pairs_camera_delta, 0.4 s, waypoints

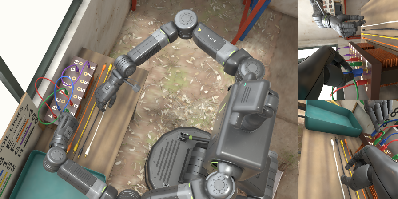R -184 35 1479, -8 56 82, -77 49 -41, 8, tips 15 31 125, 16 63 125, 6 44 74, -10 40 66, -21 39 59. L -346 73 1364, -52 -43 74, -76 62 -17, 0, tips 14 -39 125, 16 -56 126, 7 -44 66, -10 -41 59, -22 -41 54. Base. Camera 1509, 10 -34 -94

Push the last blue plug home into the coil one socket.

R: position x=+0 y=+0 z=+0 rotation rx=-0.1 ry=+0.0 rz=+0.3 grip=+1 thumb thumb_x=+0 thumb_y=+0 thumb_z=+0 index index_x=+0 index_y=+0 index_z=+0 middle middle_x=+0 middle_y=+0 middle_z=-1 ring ring_x=+0 ring_y=+0 ring_z=+0 little little_x=+0 little_y=+0 little_z=+0 | L: position x=+0 y=+7 z=+11 rotation rx=-4.8 ry=-5.3 rz=+0.9 thumb thumb_x=+4 thumb_y=-22 thumb_z=-8 index index_x=+4 index_y=+23 index_z=-9 middle middle_x=+0 middle_y=+0 middle_z=-3 ring ring_x=+0 ring_y=-1 ring_z=-2 little little_x=+0 little_y=-1 little_z=-2 | base forward=+0 left=+0 turn_left=+0.0
